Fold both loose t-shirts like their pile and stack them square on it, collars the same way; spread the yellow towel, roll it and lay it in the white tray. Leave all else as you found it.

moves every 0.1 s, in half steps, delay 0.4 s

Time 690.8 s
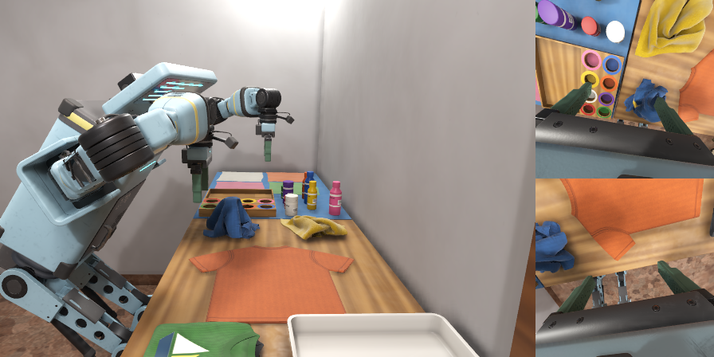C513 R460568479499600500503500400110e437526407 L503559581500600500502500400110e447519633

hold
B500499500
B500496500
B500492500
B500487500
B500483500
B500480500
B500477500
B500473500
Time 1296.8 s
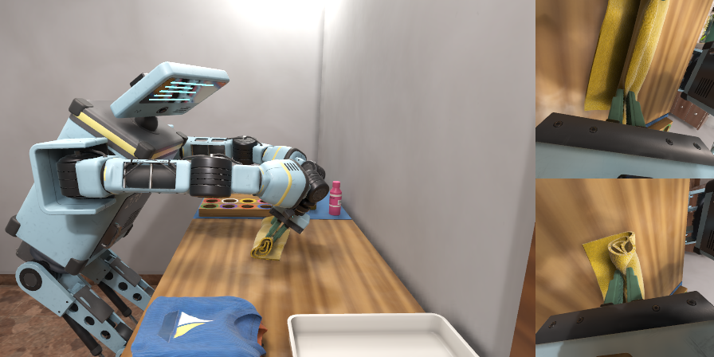C513 R505611506445581518419443508008e470551458 L509610540442581494419442508007e482554592

R512502498499500492500 L514504498499500494500
R525504496498500486500 L527508498498500486500
R525506496498500484500 L527508498498500484500
R518508499498500486510 L520506499500500486510
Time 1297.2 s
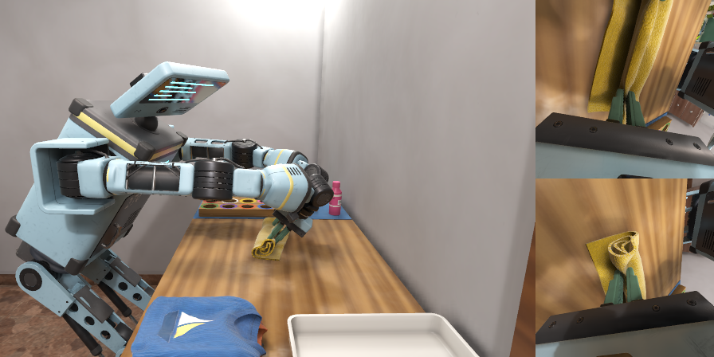C513 R506612506442579518421440508008e470553461 L510611540440580494420440508007e481556589

R510504498 L512504500499500492503
Le502492500
R498500500500500498497 L498498500500500498497
R494498501500500498504 L494496499500500498511
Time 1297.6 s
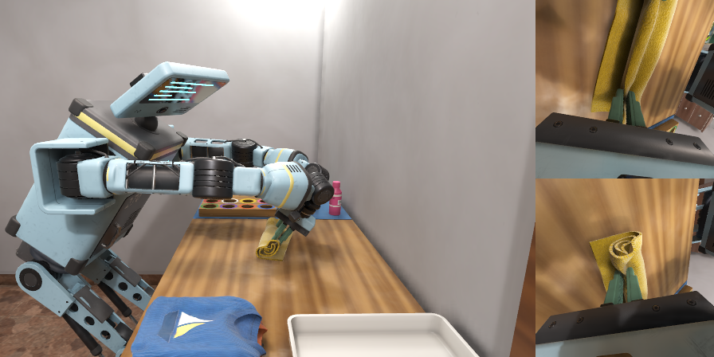C513 R510612505449584518416447508008e470552461 L514612539446584493416447509007e481555588

R494496501 L494496501500500500500
R494496501500500500512 L494496501500500502506
R494496501 L494496501
R496494501500500500503 L496494499500500498503
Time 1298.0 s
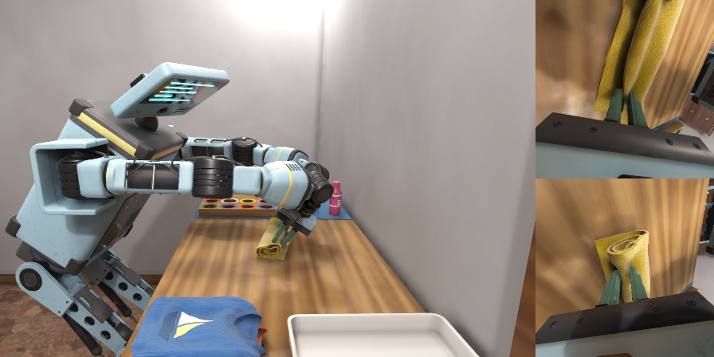C513 R511613505452586517414450509017e470552460 L516612539450586493414450509013e481553589

R502486500499500496500 L502488498499500494500
R508480499498500490503 L510480500500500490503
R512476498498500486500 L512476500500500488500
R512476498498500486504e494468487 L512474498498500486504
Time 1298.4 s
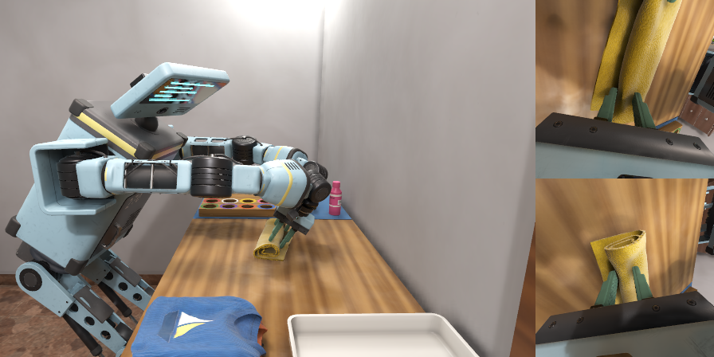C513 R510612505452586518414450509027e470550458 L514611540449586493414450509028e482553591

R504472499499500482500 L504472499497500479500
R494472501497500477500 L494472501498500475500
R492480501498500484500 L494480501498500484500
hold
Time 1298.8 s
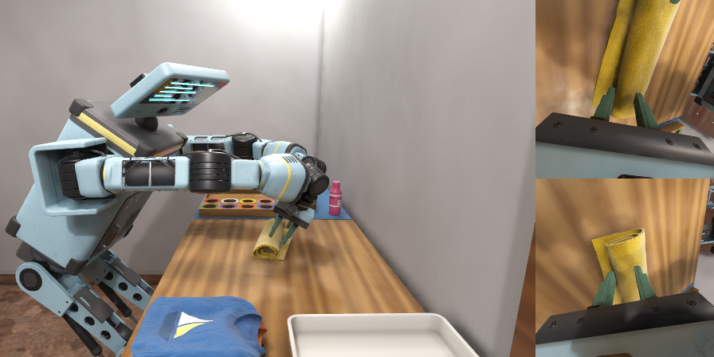C513 R511608505458589516411456509033e469547456 L516608539455589493411456509034e482549593

hold
hold
R496486501498500488504 L494486501500500488504
R490474502497500477506 L487470504497500477500e490456541
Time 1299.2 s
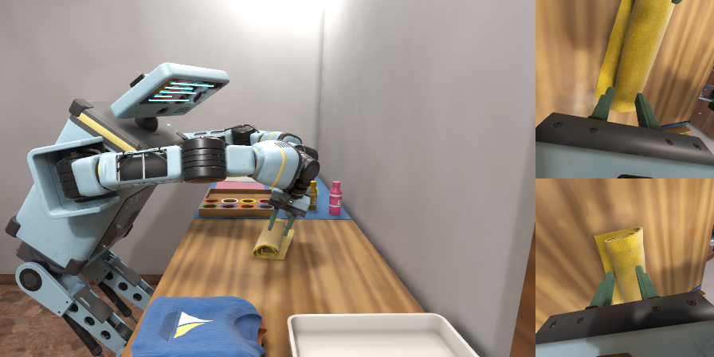C513 R511603505471594515405469510037e467539449 L515602539469595491405469509038e481543601

R487474504497500477500 L474456522497500479500e480446564
R489486506495500483500 L463452541496500483500
R493492507494500487500 L460452552496500485500
R492492511494500489503 L460450552496500487500
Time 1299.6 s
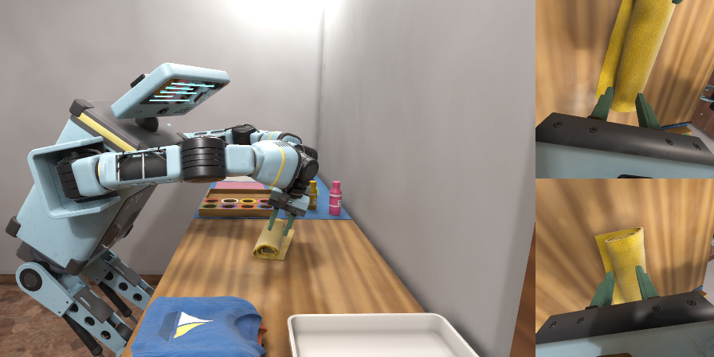C513 R511602505474595515404472510041e466537448 L515602539471595491404472509042e481541603

R492494511494500487500 L460450552498500488500
R492496513494500487500 L459452554498500488500
R492498515494500487500 L459456556498500488500e453472570
R493498517494498487503 L461456557498500488500
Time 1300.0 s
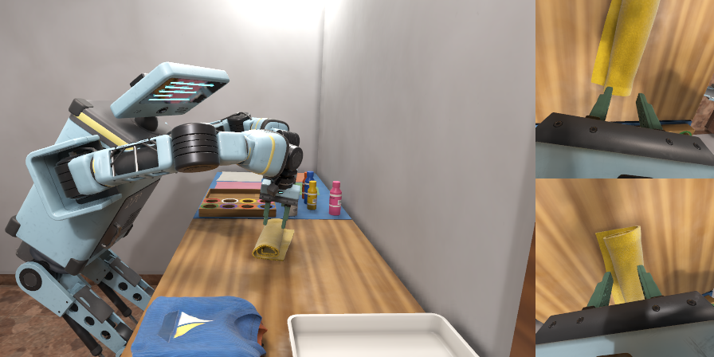C513 R508598506488599512401486510043e463531444 L508592547486598489401487510042e475531619

R491500517494498487500 L461456557499502492500
R493502519494500487500 L461456559499500494500e460514561
R494506523494502487500 L463460559501500494500e465530559
R494506527496502487503 L462460563501500494500e459524556
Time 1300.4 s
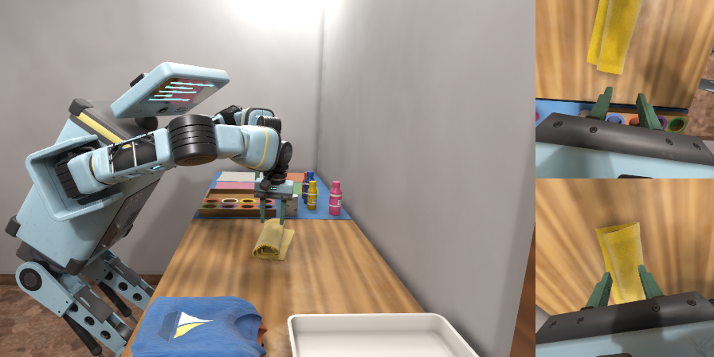C513 R507597509497600507401497511046e462527445 L500581559496599486400497510042e466525635

R492506529496500487500 L462460563501500494500
R492510529494500487500 L462460563499500494500
R493512533494500485500e502484539 L462462563499500494500
R495512532496500487500e500484536 L464466561499500496500e453524541
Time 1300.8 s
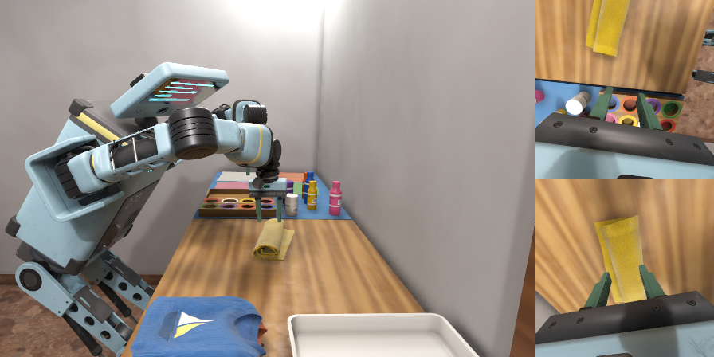C513 R505598513507600503401507510049e462523448 L491572572503599486401504510042e456527649

R497506520497500491500e501492522 L478480539500500498500
R499504506
L500500498
hold
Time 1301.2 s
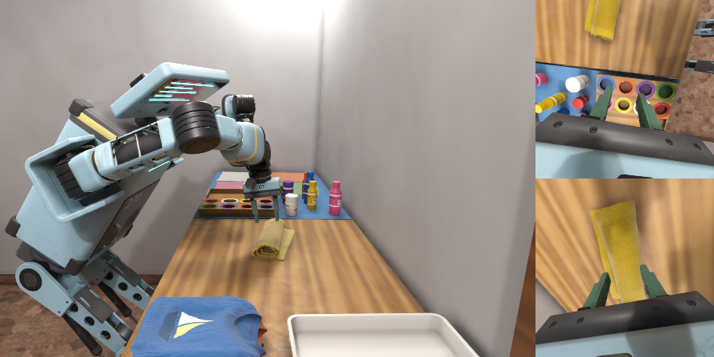C513 R503600520517598499402517510052e462520454 L483563586508599485401509510042e445529661

R500502500500500500503
R500512500
R500524500500502500500
R500532500500504500500
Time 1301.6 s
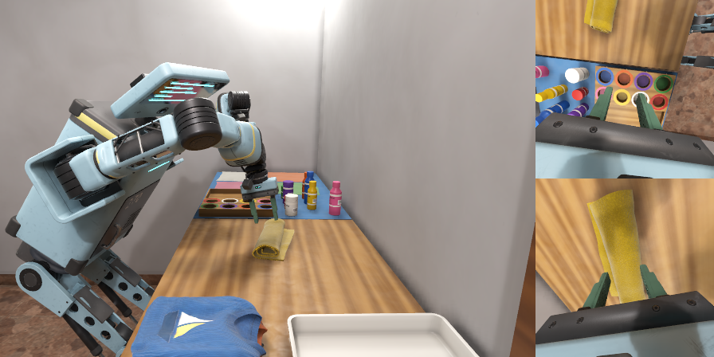C513 R503601523521598498403521510052e462519457 L480560590509598485401510510042e441532664

R500532500
R500530500500502500500
R500530500500504500503
R500532500
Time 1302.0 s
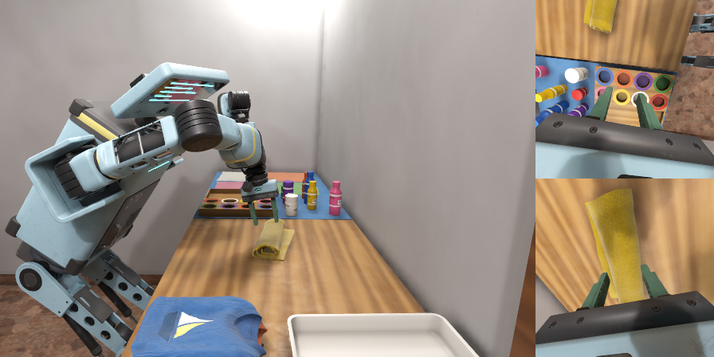C513 R503603523521598498403521510055e463521458 L480560590509599485401510510042e441532664

R502528500500502500494
R500518500
R498506500500500500486
R496500501
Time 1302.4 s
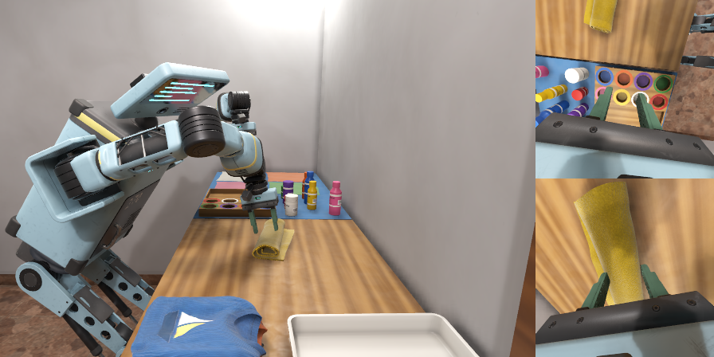C513 R503610523521598497403521513056e465524459 L480560590509599485401510510042e441532664

R496498501500500500490
R496500501500500500490
R496500499500500500494
R496500499
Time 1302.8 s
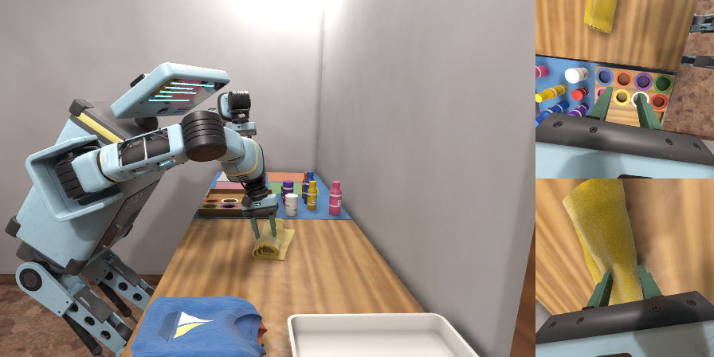C513 R503614523521598497403521514044e465526460 L480560590509599485401510510042e441532664

R496500499500500500492
R496502501
R496502501502500502491
R496502501
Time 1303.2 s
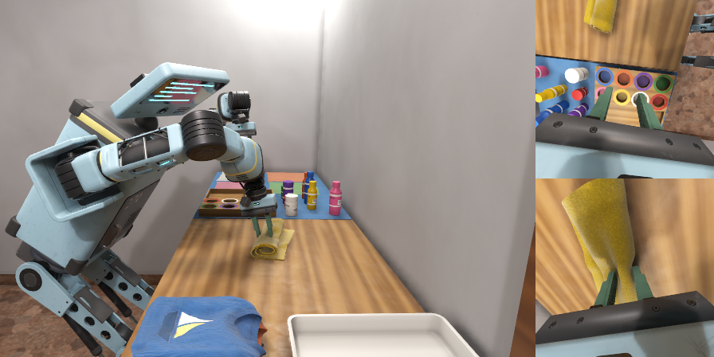C513 R502614523521598497403521514028e465526460 L480560590509599485401510510042e441532664

R496502499500500500492
R496502501
R496502501500500500494
R496502501500500502494
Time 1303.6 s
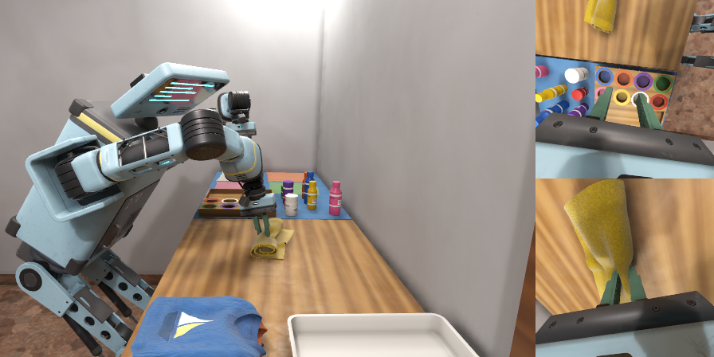C513 R501614523521598497403521514015e465526459 L480560590509599485401510510042e441532664

R496502499500500502494
hold
R498502500
hold
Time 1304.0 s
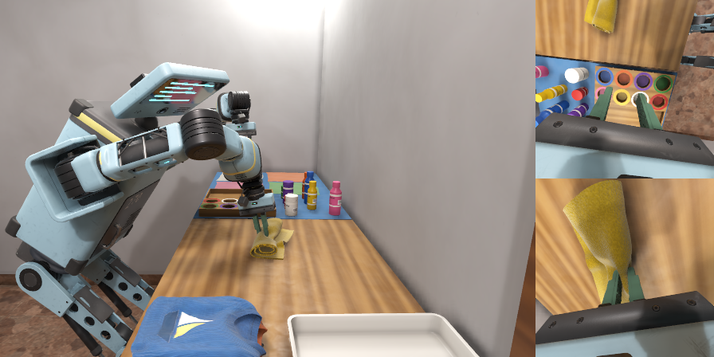C513 R500614523521598497403522514012e465525459 L480560590509599485401510510042e441532664

hold
R500496500501500506500
R500490500502500510500
R502486498502500510500e498496498
R506482499500500510500e498496498
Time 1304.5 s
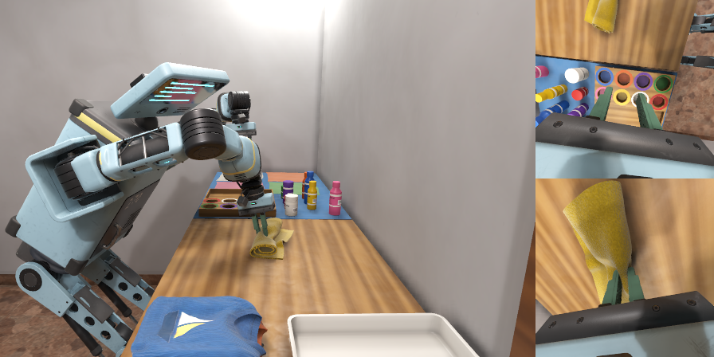C513 R500614523521598497403521514012e465525459 L480560590509599485401510510042e441532664

R512478500500500510500
R516478498502500512500
R519476497502500512500
R519472497502500512500
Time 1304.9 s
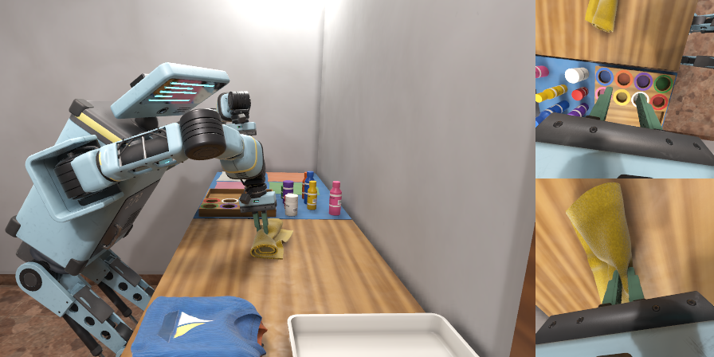C513 R500611523515599498402516514011e465525459 L480560590509599485401510510042e441532664

R517474496501500508500
R512474498501500506500
R510476500501500506500
R510476498501500506500
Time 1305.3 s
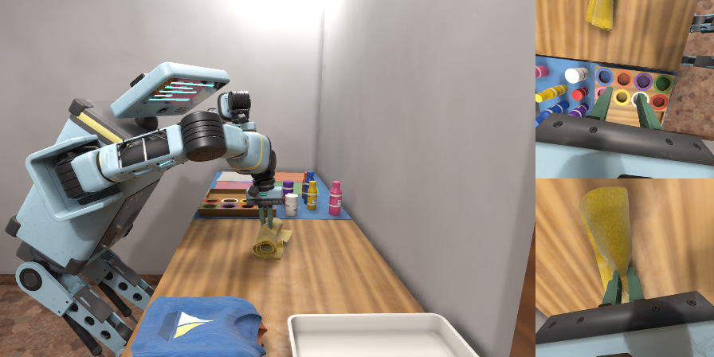C513 R504606523507600499401507514011e465526458 L480560590509599485401510510042e441532664

R506476499501500506500
R504476499
R502484500
R500496500500500502500
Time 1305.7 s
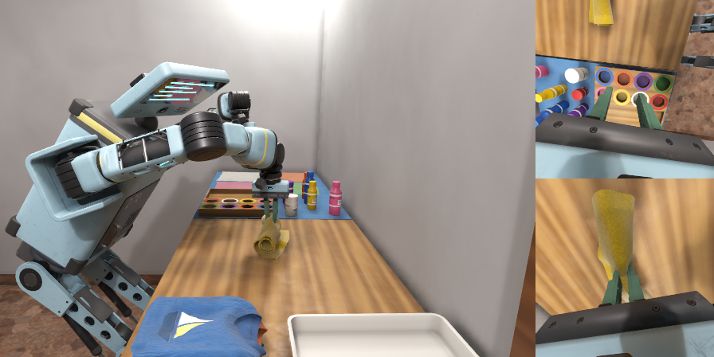C513 R507601522502600500401502514011e465526459 L480560590509599485401510510042e441532664

R500500500
hold
hold
hold
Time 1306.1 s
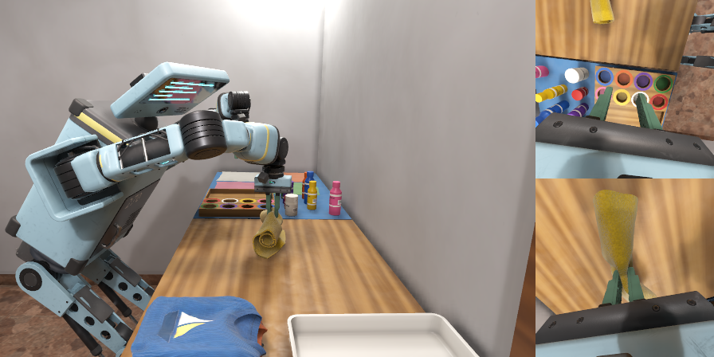C513 R508597522500600500401500514011e465526459 L480560590509599485401510510042e441532664

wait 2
R498510502500500500500
R494520501500500498500
R490526500501500496500
R490526500499500496500
R490526502499500496500
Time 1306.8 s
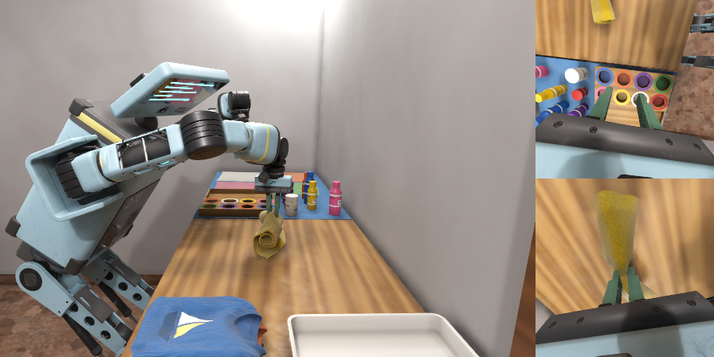C513 R508597522500600500401500515011e465526459 L480560590509599485401510510042e441532664

R486524502499500496500e498496500
R482526501499500492500
R479526503498500486500
R481524503498500484500
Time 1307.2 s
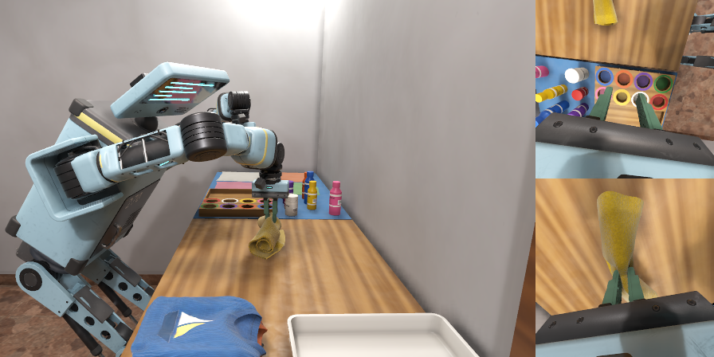C513 R506602522503600500401503515011e465527458 L480560590509599485401510510042e441532664

R483522504498500484500
R486520502498500488500
R488518502498500490500
R494512501498500490500
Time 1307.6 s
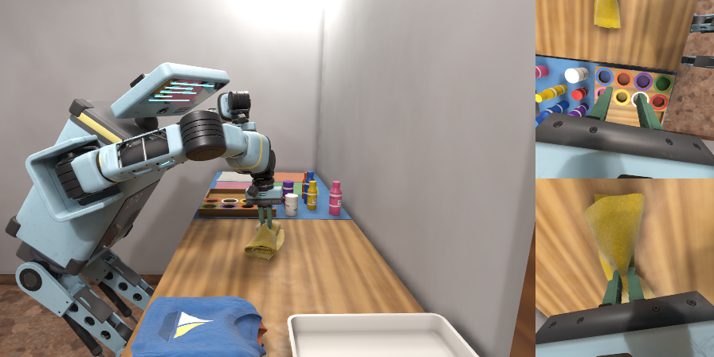C513 R502608523510600499402510514011e465526458 L480560590509599485401510510042e441532664

R496510501498500490510
hold
R498502500500500498490
hold
